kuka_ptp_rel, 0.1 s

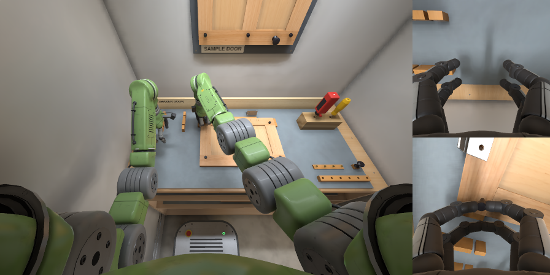R joints -21 55 10 27 143 112 -36, 653 20 43, 0 0 -100, -94 -34 0, 7, tips 18 -11 130, 18 12 130, -18 5 129, -18 -5 130. L joints 2 1 60 57 105 165 102, 535 216 102, 0 0 -100, -100 0 0, 69, tips 19 42 147, 18 -43 146, -18 -43 147, -18 42 146. Torso joints 722. Base. Head 0 56. Camera 105 1 707, 56 0 -83, 0 -100 0

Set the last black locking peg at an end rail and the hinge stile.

R: PTP_REL {A1 -0.01, A2 0.20, A3 -0.34, A4 -0.10, A5 0.18, A6 -0.34, A7 0.18}
R: GRIP(0.0)
R: SET_thumb({thumb_x 0.0, thumb_y -6.9, thumb_z 6.2})
R: SET_index({index_x 0.0, index_y 11.1, index_z 9.2})
R: SET_middle({middle_x 0.0, middle_y 9.2, middle_z 9.4})
R: SET_ring({ring_x 0.0, ring_y -9.4, ring_z 9.6})
